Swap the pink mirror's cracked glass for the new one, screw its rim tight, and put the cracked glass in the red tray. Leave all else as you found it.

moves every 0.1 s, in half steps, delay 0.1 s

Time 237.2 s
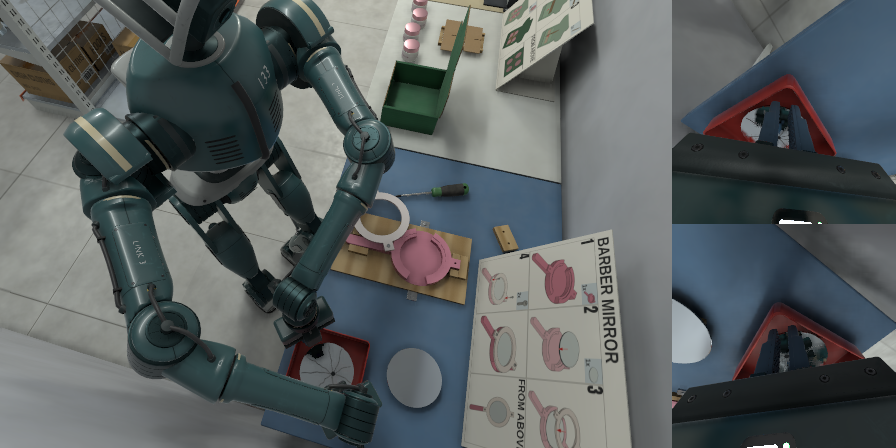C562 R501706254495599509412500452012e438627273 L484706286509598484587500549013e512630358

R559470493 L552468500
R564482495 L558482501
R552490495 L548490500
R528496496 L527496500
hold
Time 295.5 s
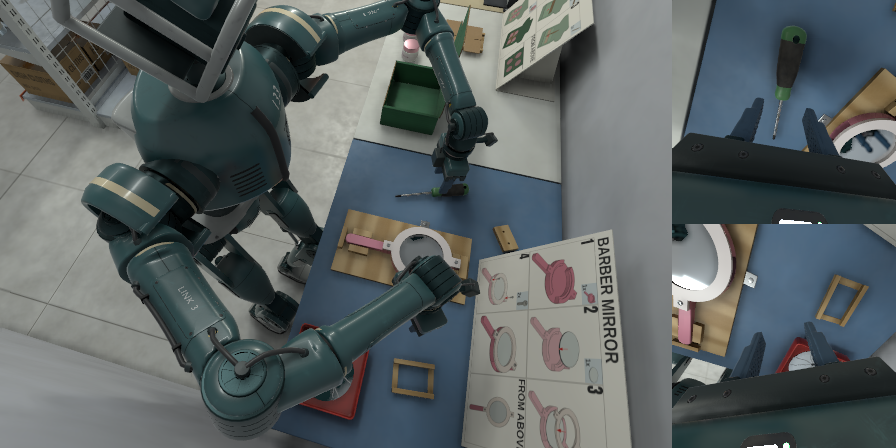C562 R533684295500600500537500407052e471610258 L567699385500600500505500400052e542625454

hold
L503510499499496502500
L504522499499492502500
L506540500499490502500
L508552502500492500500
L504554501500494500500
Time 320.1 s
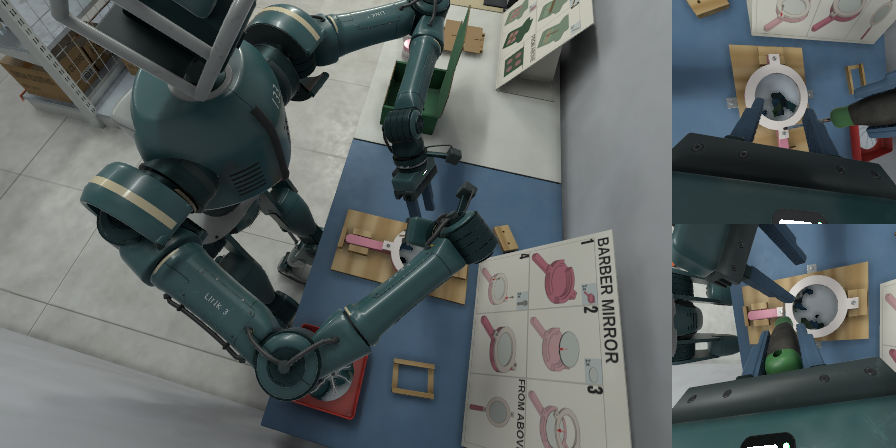C562 R539665328487588545599515498033e482632268 L545675343535579449437480425052e547622443

R508498473523424486500 L459448437494538458500e516482440
R508498473523426486500 L458450439493536460500e514484442
R508500480518444489500 L468462454495526469500
R504500487511464493500 L479476473496516480500
R502498494503484497500 L492488487499508491500
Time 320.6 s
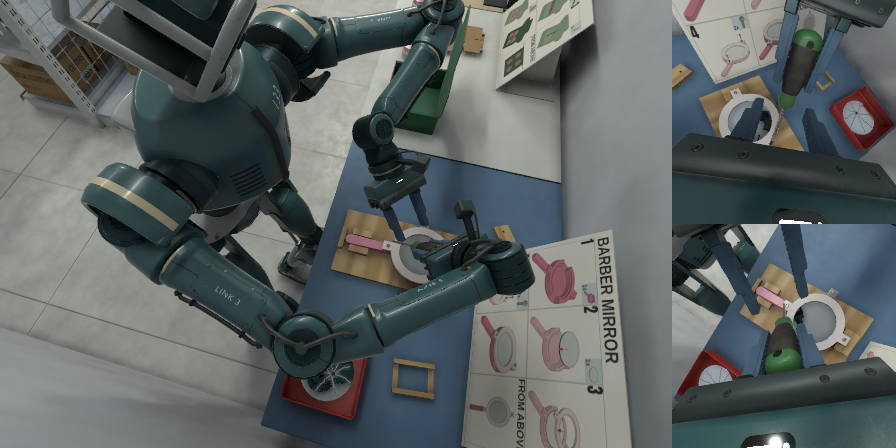C562 R541665322470583548586501552033e487633274 L536664330542564436417499445052e550618430

R501500498501494498500
hold
hold
L507508492
L512518483
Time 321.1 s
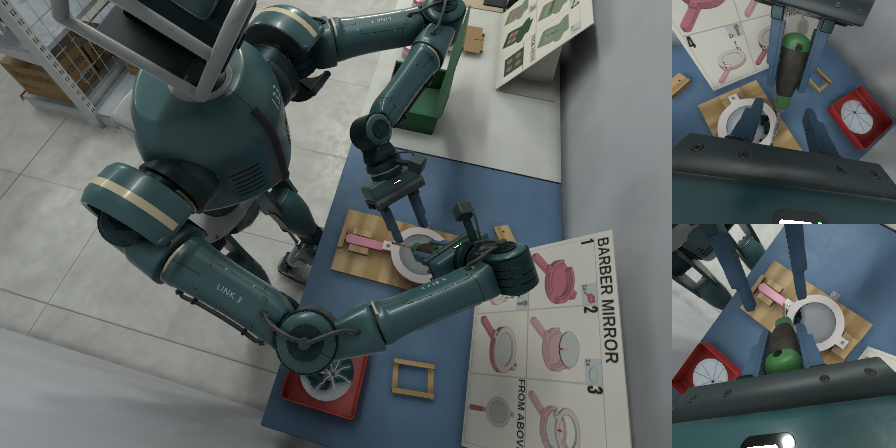C562 R541665322470583547584500554033e487632275 L536664329542564435416500446052e551618429

L519528472
L520530469
L517526474
R500498500 L512516483
L504508493
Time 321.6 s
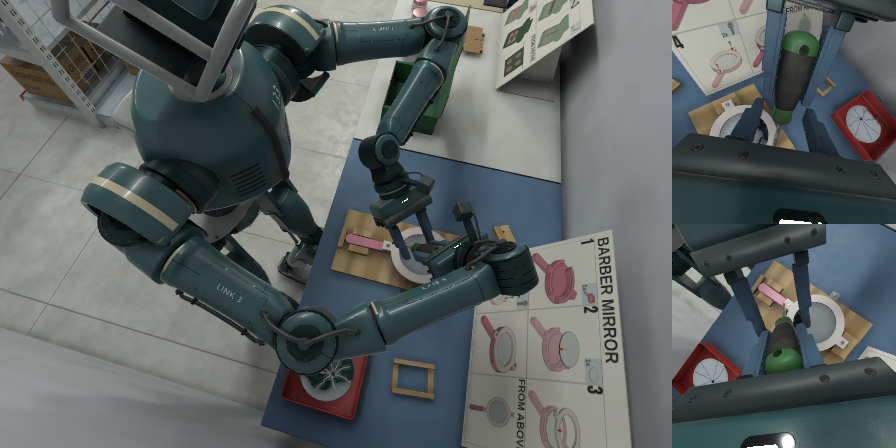C562 R541665322470583547584500554033e487632275 L540670323542564435416500446052e551622424

hold
hold
hold
L500498500498500499460
L500498500498500499460
L500500500500500500460
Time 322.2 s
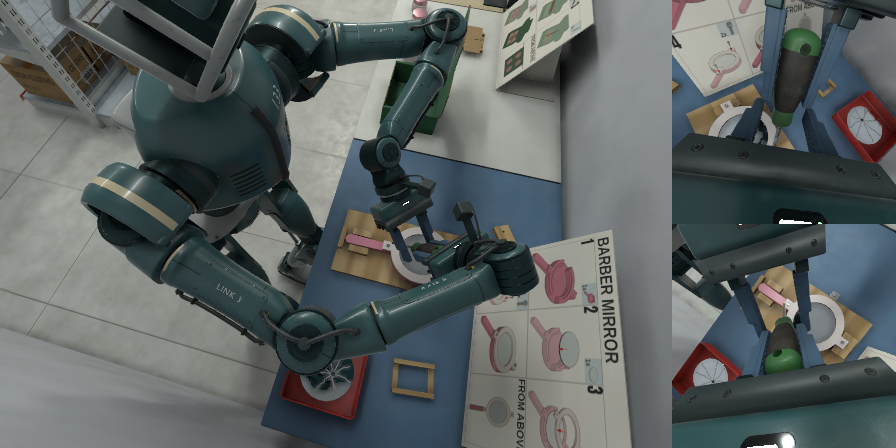C562 R541664322470583547584500554033e487632275 L540670322542563435416500446047e551622424

L500500500500500500462
R500500500
hold
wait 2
R500500500502500501525
hold
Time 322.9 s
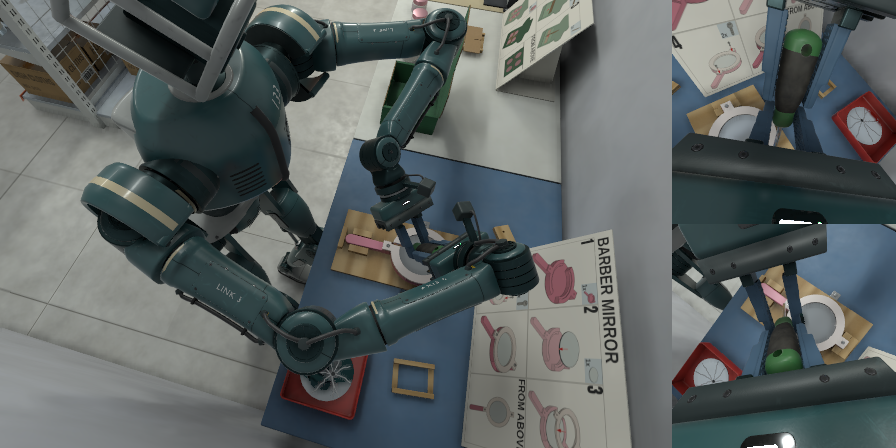C562 R541665322469583547584501554033e487632275 L540670322542563435416500446026e551622424

L500500500500500500500
L502500501
hold
hold
R503496499
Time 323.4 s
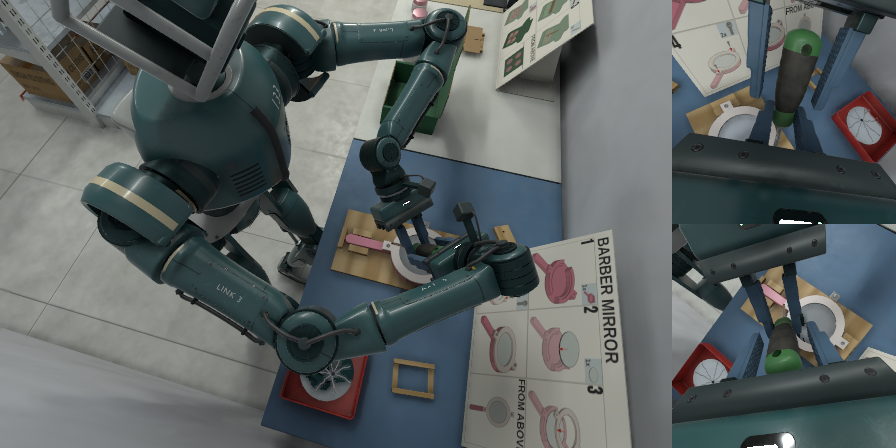C562 R541664322469582548584500554058e487632275 L540671322542563435416500446026e551622424

R504488493
R511474485e503468503
R517456474e506452506
R522442469e510444516 L501502503e498500499
R524436463e511440524 L503504509501496503500
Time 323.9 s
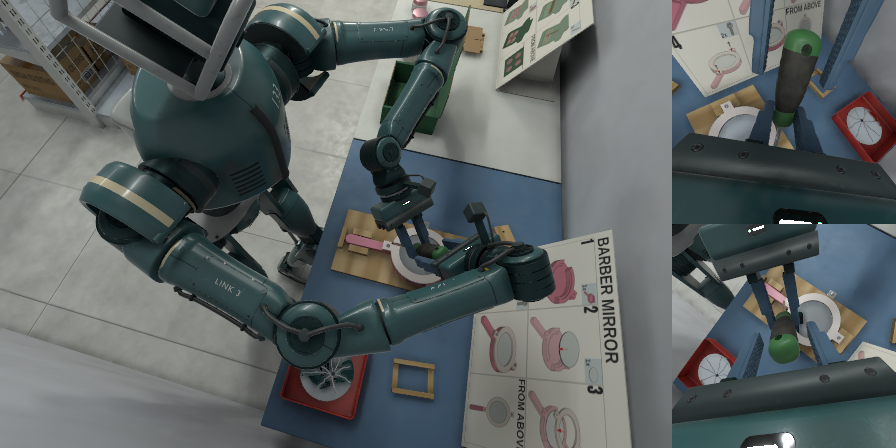C562 R543658318469582548584500554058e488627276 L540671322542563435416500446026e551622424

R520442469e514450529 L513506527505488510500
R513460477 L524516551511476520500
R508480488 L534524571513466527500
L541530584515460532500
L542532588517458534500
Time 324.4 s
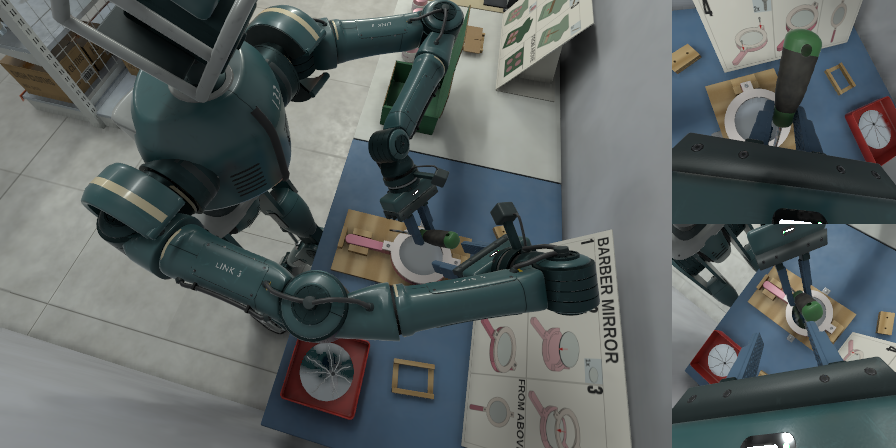C562 R547647312469582548584500554058e491616282 L547676337542576451431491428026e550622434

L540530588517458534500
R500500500 L538530587517458534500e485492550
L539530590517456534500
L537528589517458534500
L537528589517458534500
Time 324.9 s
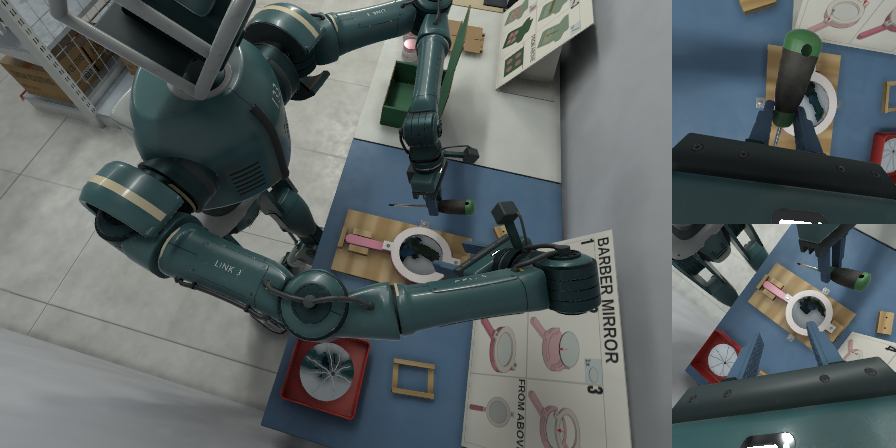C562 R547647312469582548584500554058e491616282 L557683357531592475463487408026e547621444

L536526587517458534500
L536528587517458534500
L533530582515462532500
L529536570514466528500
L522554551511474520500
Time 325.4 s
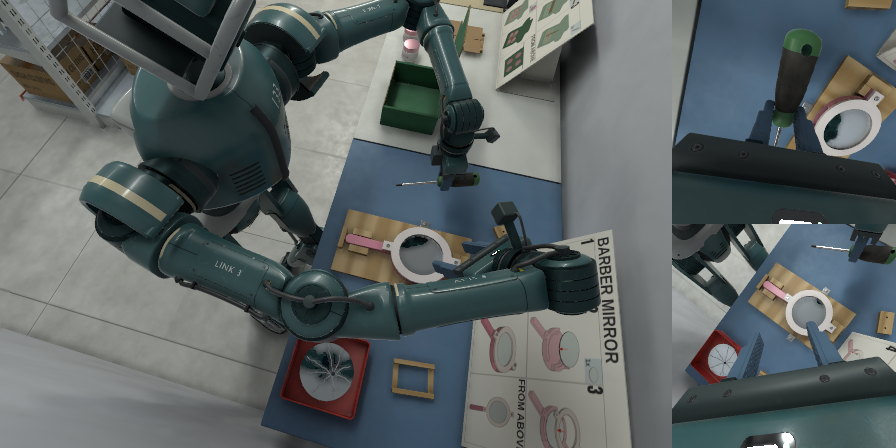C562 R547647312469582548584500554058e491616282 L566690380506600495502495400026e542623453

L512576529507486511500
L503580509
L499574502e506520487
L500556500
L500540500
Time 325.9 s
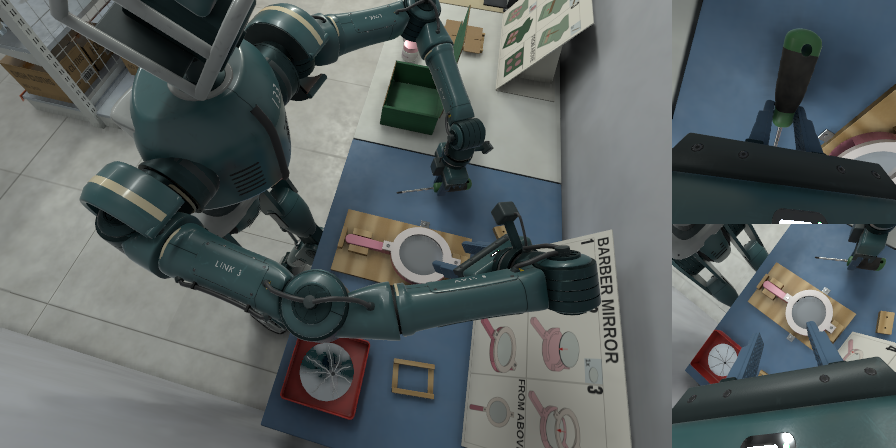C562 R547647312469582548584500554058e491616282 L568709385499600500511500401026e543629452

L500528500
L500516500
L501508498
hold
hold
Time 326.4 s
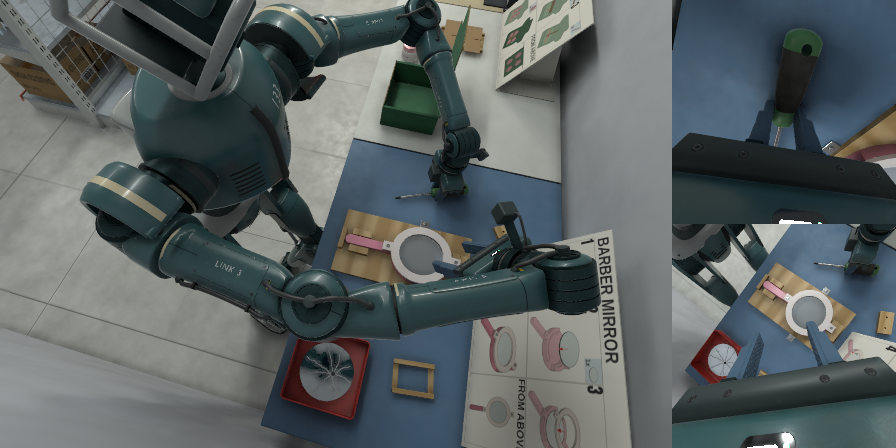C562 R547647312469582548584500554058e491616282 L568714385500600500511500401026e544631450

hold
L500500500500498500526
hold
hold
hold
hold
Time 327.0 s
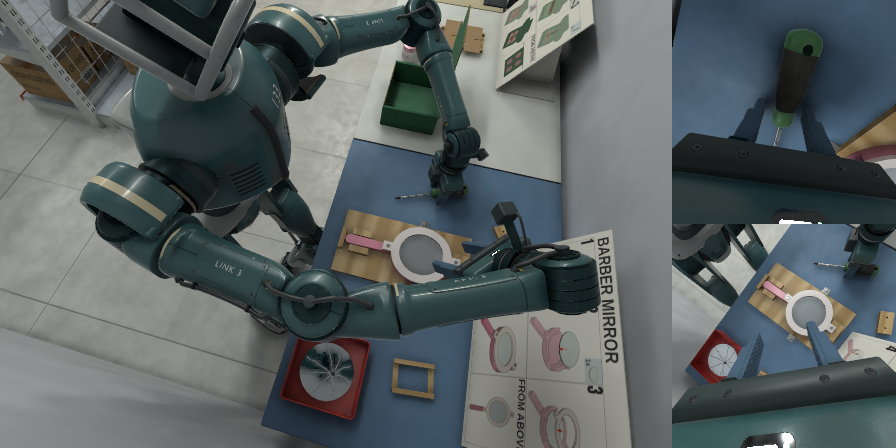C562 R547647312469582548584500554058e491616282 L568714385500600500512500401052e544631450

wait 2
L500498500
L500490500
L500476500
L500460500
L500446500
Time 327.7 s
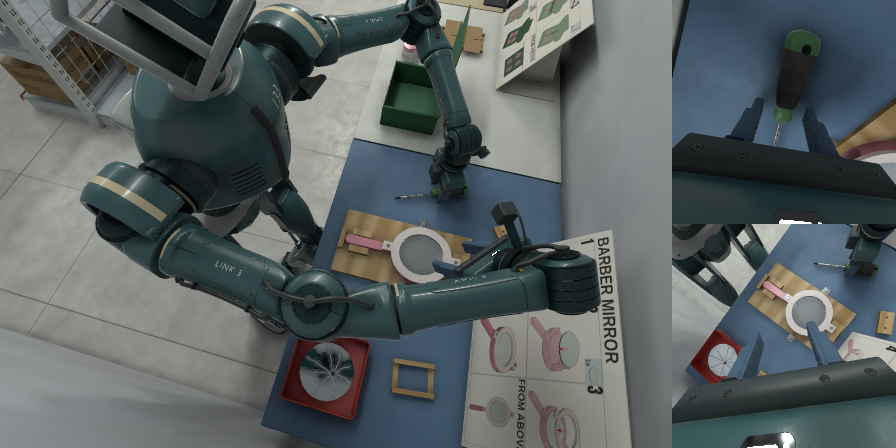C562 R547647312469582548584500554058e491616282 L568710385500600500512500401052e543629452

L500432500
L500420500
L500420500
L500434500
L500458500
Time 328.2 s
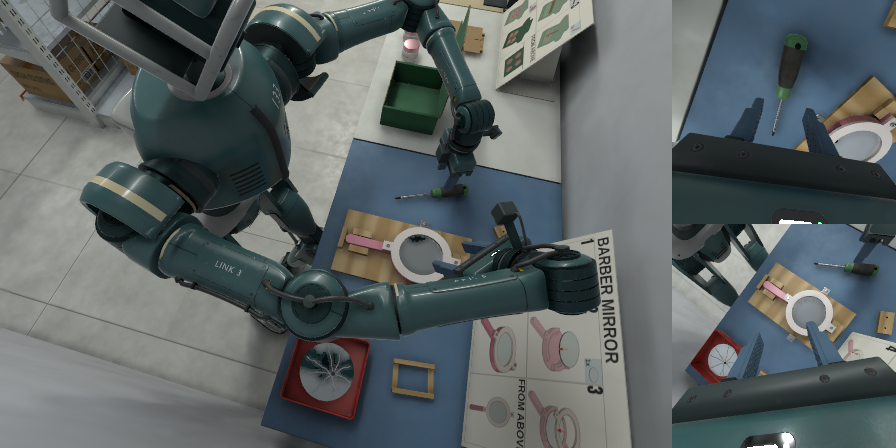C562 R547647312469582548584500554058e491616282 L568691385500600500512500401052e542624455

L500482500
hold
hold
hold
hold
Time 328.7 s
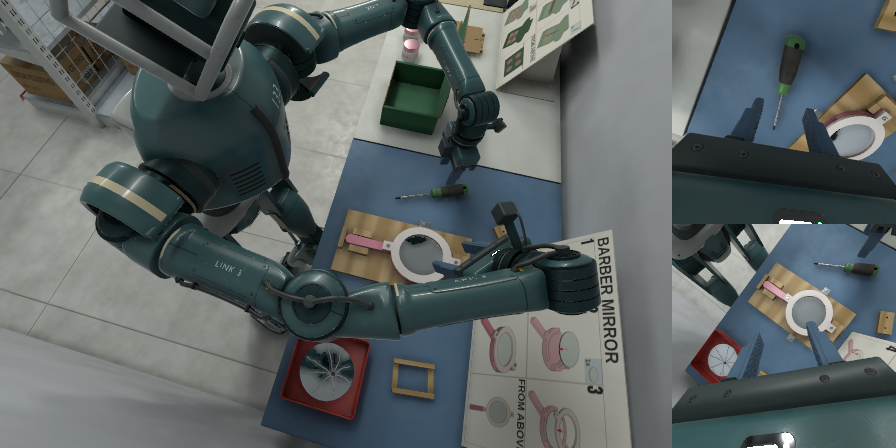C562 R547647312469582548584500554058e491616282 L568689385500600500512500401052e542623455

hold
hold
hold
hold
hold
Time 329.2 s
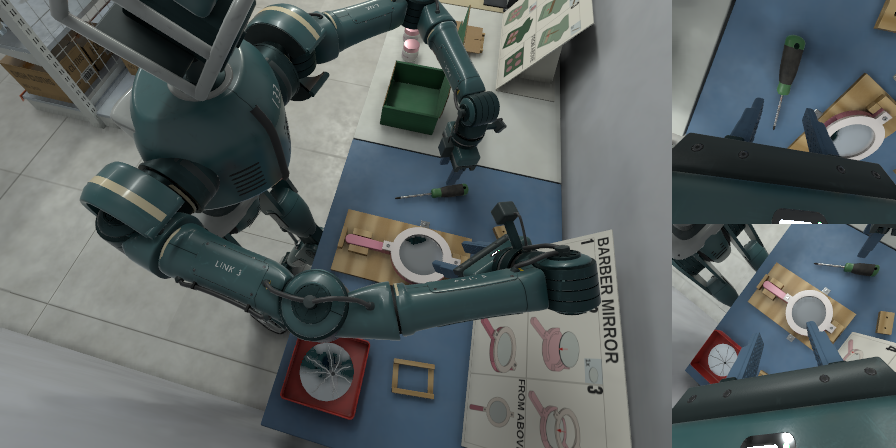C562 R547647312469582548584500554058e491616282 L568689385500600500512500401052e542623455

done
